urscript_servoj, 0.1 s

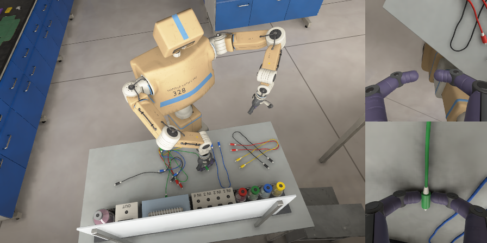R joints 81 3 -123 77 -54 -11 83, 401 -120 -1, 14 -2 -99, 11 99 0, 12, tips 0 -15 130, 0 14 130. L joints 113 39 -127 111 -64 16 -98, 337 295 171, -13 -3 -99, 24 -97 0, 21, tips 0 19 130, 0 -19 131. Torso joints 570. Base. Camera 818 -451 1312, -50 26 -83, 58 81 -9
servoj([1.4058, 0.0513, -2.1460, 1.3459, -0.9474, -0.1889, 1.4411]) # right
rq_move(231) # right
set_thumb([0.000, -0.015, 0.130]) # right
set_index([0.000, 0.014, 0.130]) # right
servoj([1.9727, 0.6822, -2.2112, 1.9402, -1.1244, 0.2790, -1.7092]) # left
rq_move(212) # left
set_thumb([0.000, 0.019, 0.130]) # left
set_index([0.000, -0.019, 0.131]) # left
set_torso([0.570])
set_base([0.000, 0.000, 0.0000])

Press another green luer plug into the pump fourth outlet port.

servoj([1.4052, 0.0515, -2.1462, 1.3455, -0.9464, -0.1892, 1.4404]) # right
rq_move(255) # right
set_thumb([0.000, -0.013, 0.130]) # right
set_index([0.000, 0.012, 0.130]) # right
rq_move(211) # left
set_thumb([0.000, 0.020, 0.130]) # left
